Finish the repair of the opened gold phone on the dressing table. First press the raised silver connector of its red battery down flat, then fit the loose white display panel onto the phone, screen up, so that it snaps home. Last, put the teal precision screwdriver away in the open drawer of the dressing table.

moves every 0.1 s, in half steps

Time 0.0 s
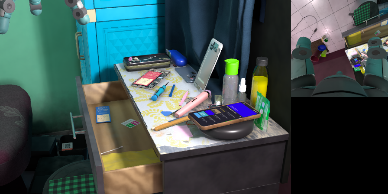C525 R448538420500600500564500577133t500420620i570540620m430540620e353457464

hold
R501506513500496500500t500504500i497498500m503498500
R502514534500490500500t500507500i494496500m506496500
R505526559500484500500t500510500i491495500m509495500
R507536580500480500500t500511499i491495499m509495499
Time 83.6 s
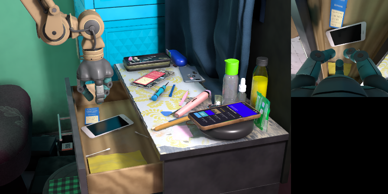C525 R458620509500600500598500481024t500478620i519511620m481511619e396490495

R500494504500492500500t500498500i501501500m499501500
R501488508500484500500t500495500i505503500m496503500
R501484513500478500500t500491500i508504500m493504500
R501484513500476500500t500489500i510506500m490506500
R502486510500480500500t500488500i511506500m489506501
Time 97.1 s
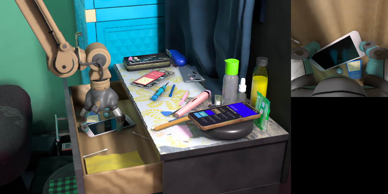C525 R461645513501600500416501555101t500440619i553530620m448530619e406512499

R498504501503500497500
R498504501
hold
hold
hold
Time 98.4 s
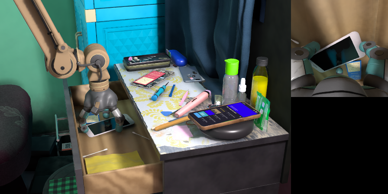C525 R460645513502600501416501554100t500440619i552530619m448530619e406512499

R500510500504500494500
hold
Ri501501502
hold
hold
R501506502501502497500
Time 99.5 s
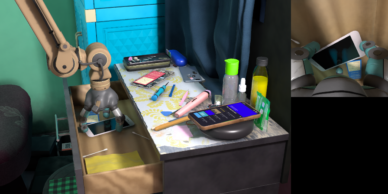C525 R460644513500600500416500555101t500440619i554531621m448530619e406512499

R498484501500498500500i499500499
R498484501500496500500
R497490503497492499500
R494494507497484499500
R492498510496476500500
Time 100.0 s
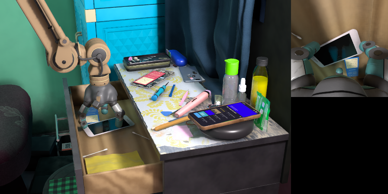C525 R460641513500600499414500551101t500440619i553531620m448530619e404509500

R491498513495472498500
R489498514495468498500
R489498514493468499500
R491498513493470499500
R492498510495474498500
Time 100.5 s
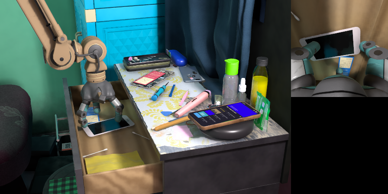C525 R457641517502600493403504522101t500440619i553531620m448530619e403508504

R493498508497480499500
R494502505497486499500
R495508504497492499500
R499512503
R500512500
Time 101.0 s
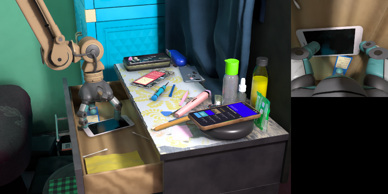C525 R456642519504600491401505511101t500440619i553531620m448530619e403509506

R500510500
hold
R501504497500500500500
R504504489
R508502483
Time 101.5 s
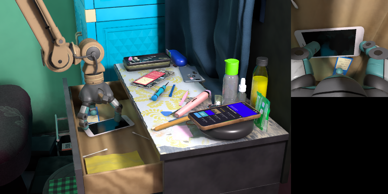C525 R456643518503600493401504511102t500440619i553531620m447531619e403510505

R510502482m501500501
R508502483
R508502483
R510502482m502499501
R510502482m503498501
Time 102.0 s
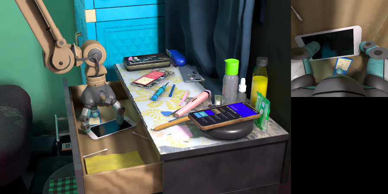C525 R458643514503600493401504511103t500440619i553531620m445532619e404510502

R508502483
Rm504498501
R503500497
R502494499m504498501
R500490500
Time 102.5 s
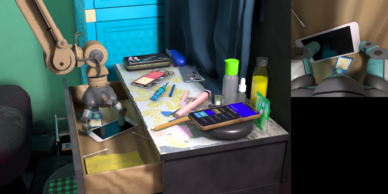C525 R460643512504600492401504511101t500440619i553531620m448530620e404510501

Rm501500500
R500496500m499501499
hold
hold
R507500497505500502500
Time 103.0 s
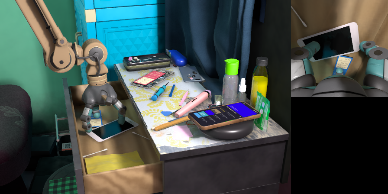C525 R460642512504600492401505511101t500440619i553531620m448530619e404509501

R515502493511500506500
R518502492514500507500
R517502494513500505500
R514504496511500504500
R507506497508500503500
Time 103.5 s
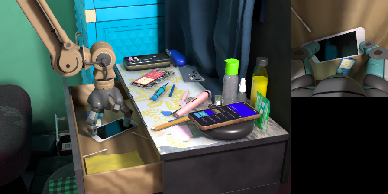C525 R464643510499600503401498511101t500440619i553531620m448530619e406511496

R504510498505500502500
R500510500
hold
R500502500
R499502498502504499500
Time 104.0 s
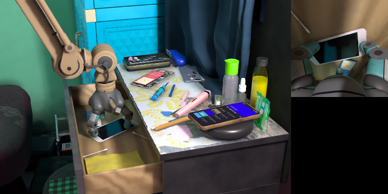C525 R464644510498600504401498511101t500439619i553531620m448530619e407513496

R499502498502508499500
R499502498502510499500
R497502497502514499500
R497502497502518499500
R497502497500518500500
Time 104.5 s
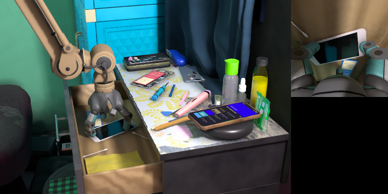C525 R464644509499600505403498523101t500439619i553531620m448530619e407513495

R497502497500518500500
R495502498502518499500t500500501i499500500
R496502500502514499500
R497502499502510499500
hold
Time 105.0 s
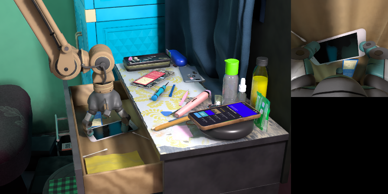C525 R463644509499600505406498534101t500439620i552530619m448530619e407512495

hold
R498494501500502500500
R498486501
R501488497502496499500t500500499
R503492492502490499500
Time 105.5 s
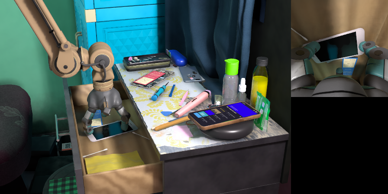C525 R463642508499600506406497533100t500439620i552530619m448530619e406511495

R503496488500482500500
R504496485498476501500
R506496484497474499500
R507498486499476498500
R504498489500482500500
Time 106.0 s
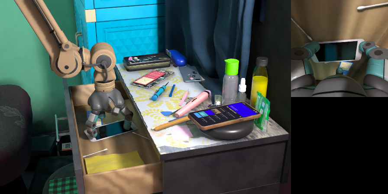C525 R465642505499600505401498512100t500439619i552530619m448530619e406511493

R503498492500488500500
R502498495500494500500
hold
hold
hold
R501506502500496500500
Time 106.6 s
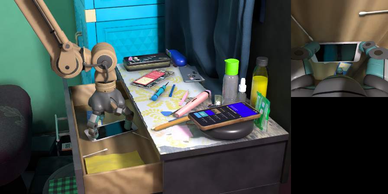C525 R465641504498600504400498508100t500439619i552530619m448530619e407511492

R501510502500494500500
R501510502
R500506500
R500506500
R500504500
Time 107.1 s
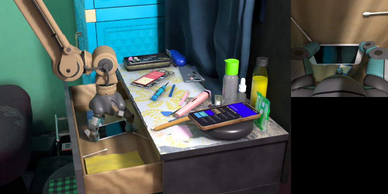C525 R465644504498600504400498506100t500439619i552530619m448530619e407513492

R500504500501500502500
R500504500503500503500
hold
R498504501
R498506501i501500500
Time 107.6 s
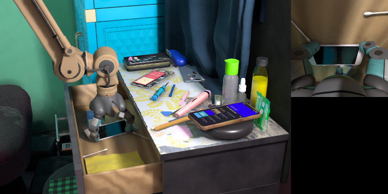C525 R465644504496600505400496506100t500439619i552530619m448530619e408514492

hold
R500506500
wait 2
R499506503t500500501i501501501
R497506503
R494506507
R494506511
R493506514
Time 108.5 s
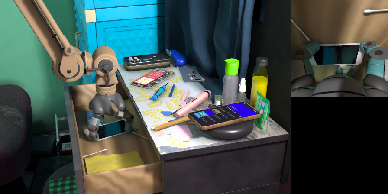C525 R465644505497600505400497506102t500439620i554531619m448530619e408514493

R491506515
R491506515m501499500
R491506515t500505500i492495501m507496501
R492506517t500510500i485492500m513493500
R492506517t500514499i480489499m517490498
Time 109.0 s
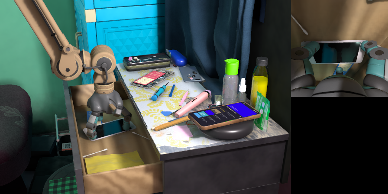C525 R463644508497600505400497506099t500440620i555532620m452528620e407513495

R494508516t500512499i483490499m510494499
R493508514t500505500i491495500m501499500
R494508511t500500501i498499500m494503501
R494508511t500497501i503502501m492505501
Rt500496501i505503501m492504501
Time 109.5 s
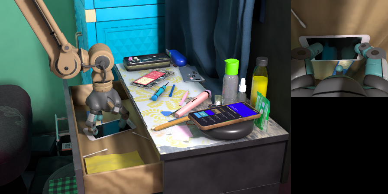C525 R462644511498600505400497506082t500446620i544525619m457525620e406513497

Rt500496500i505503501m494504500
Ri505503501m495503500
Rt500496500i505503501
Rm497502500
R501504502t500497500i504502500
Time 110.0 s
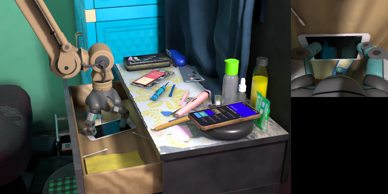C525 R461644512497600505400497506092t500443620i548528619m451528620e406513497

R501496502m498501500
R500490500t500497500i504502500m498501500
R499486498t500497500i504502500m497502500
R501490493t500497500
R506496484502498499500i503502500m497502500
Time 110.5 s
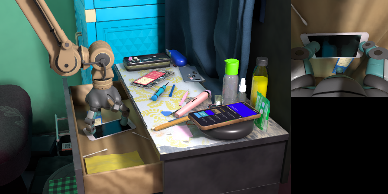C525 R462642511497600506400496506101t500439620i552530620m448530620e406511496

R509498476503498501500i502501500
R511498471503498501500
R512498473
R509500476503498501500
R505506487
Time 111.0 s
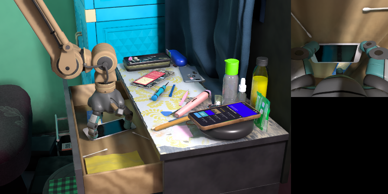C525 R464642505496600508400496504104t500438620i554531620m446531620e407511491

R500510496503500501500
R500510500503500501500
R500508500503500501500
R500506500
R499504498
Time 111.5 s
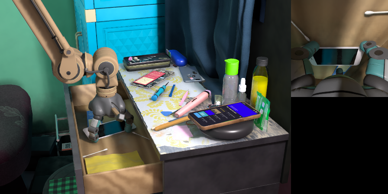C525 R465644504495599510400495504104t500438620i554531620m446531620e408514490

hold
R500502500
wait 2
R497502503
R495502509
R494500511503504501500
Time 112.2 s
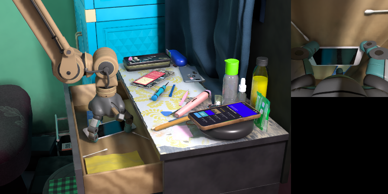C525 R464644505495599509400494504104t500438620i554531619m446531620e408514491

R494500511503506501500
R494502511502508499500
R494502511502508499500
R494500511500506500500
R494502511500506500500
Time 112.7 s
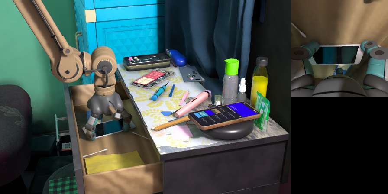C525 R463644507495599510401494509105t500438620i555532619m446531620e407513492

R494500511502508499500i498499501
R496500511502506499500
R496502506
R498500501500502500500
R499492498499502498500i497499500
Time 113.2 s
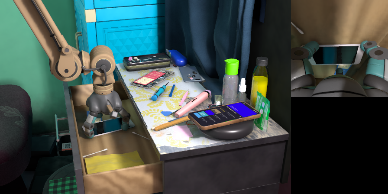C525 R462644509495599510401494514105t500437620i555532620m446531620e407513494

R501486497497500497500
R501484497495502498500i499499500
R500488500495506498500i501500500
R499494503497514497500
R496498506497522499500
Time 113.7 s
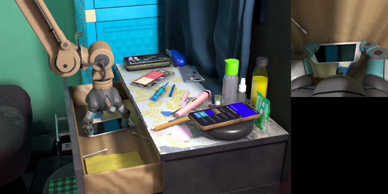C525 R462641509498600506402497519104t500437620i554531620m446531620e406510495

R495500509496530500500
R495498509496534500500
R495498509496534500500
R495500509496534500500
R496500511496530500500
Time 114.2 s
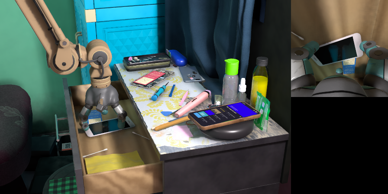C525 R461641511499600503412498548104t500437620i554531620m446531620e405509497

R497498508496526500500
R498498505497520499500
R497500503497514499500
hold
hold
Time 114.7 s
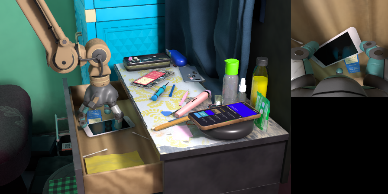C525 R460641513500600500421500562104t500437620i554531620m446531620e405509499

R500498500500500500500
hold
R500500500
R501504497500498500500
R504506494502496499500
R504506494502496499500
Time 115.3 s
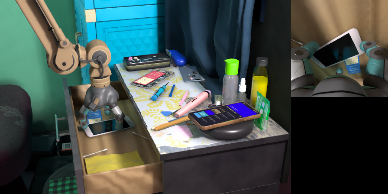C525 R461642512500600501420500560104t500437620i554531620m446531620e405510499

R502504495
R499504498500498500500
R500506500
R500506500
R500504500
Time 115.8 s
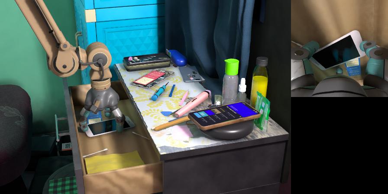C525 R461644512500600501420500559104t500437620i554531620m446531620e406512498

R499502498
R500502500499500498500
R500502500
R498502501501500497500
R500502500
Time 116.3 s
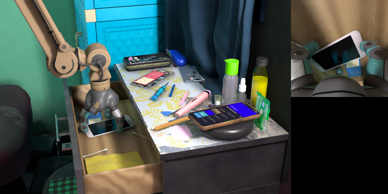C525 R461644512502600501420501559104t500437620i554531620m446531620e406512498

R500504500
hold
hold
hold
R500502500501500497500
hold
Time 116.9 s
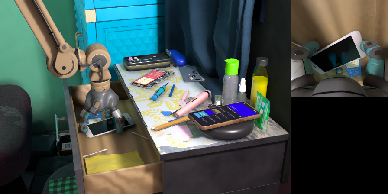C525 R461645512502600501420501559104t500437620i554531620m446531620e406512498

R499504498503500497500
hold
R500504500502500495500
hold
R500506500
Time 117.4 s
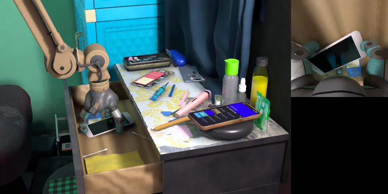C525 R461645512503600502420502559105t500437620i555531619m446531620e406512498

hold
hold
R500508500501500497500
R500508500500500500500t500502500i498499500
R500508500t500505500i495497500m503498499
